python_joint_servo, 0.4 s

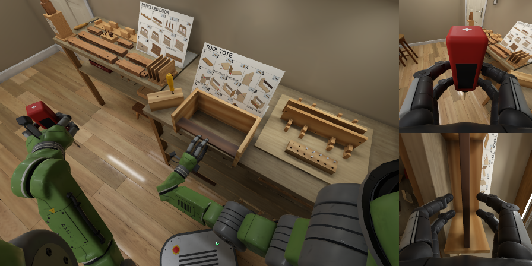R joints -49 -1 30 36 -56 -108 150, 517 -80 849, 76 -65 0, 0 0 100, 43, tips 18 -30 147, 18 29 147, -18 29 147, -18 -29 146. L joints 25 -31 40 128 22 -79 113, 485 385 1115, 85 39 -35, 42 -91 1, 35, tips 19 25 146, 18 -26 145, -18 -25 145, -18 25 146. Torso joints 725. Base. Camera 103 -8 1559, 55 -7 -83, -13 -99 0
right.servo_j([-0.853, -0.014, 0.520, 0.623, -0.973, -1.892, 2.619])
right.gripper.move(0.043)
right.move_thumb(0.018, -0.030, 0.147)
right.move_index(0.018, 0.029, 0.147)
right.move_middle(-0.018, 0.029, 0.147)
right.move_ring(-0.018, -0.029, 0.146)
left.servo_j([0.430, -0.546, 0.700, 2.233, 0.391, -1.387, 1.979])
left.gripper.move(0.035)
left.move_thumb(0.019, 0.025, 0.146)
left.move_index(0.018, -0.026, 0.145)
left.move_middle(-0.018, -0.025, 0.145)
left.move_ring(-0.018, 0.025, 0.146)
torso.move(0.725)
base.move(0.000, 0.000, 0.000)

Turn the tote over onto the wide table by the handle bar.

right.servo_j([-0.920, -0.206, 0.739, 0.842, -0.807, -1.928, 2.384])
right.gripper.move(0.050)
right.move_thumb(0.018, -0.033, 0.147)
right.move_index(0.018, 0.033, 0.146)
right.move_middle(-0.018, 0.033, 0.146)
right.move_ring(-0.018, -0.033, 0.146)
left.servo_j([0.428, -0.546, 0.702, 2.234, 0.389, -1.389, 1.981])
left.gripper.move(0.020)
left.move_thumb(0.019, -0.013, 0.125)
left.move_index(0.017, 0.025, 0.114)
left.move_middle(-0.019, 0.025, 0.114)
left.move_ring(-0.019, -0.025, 0.116)
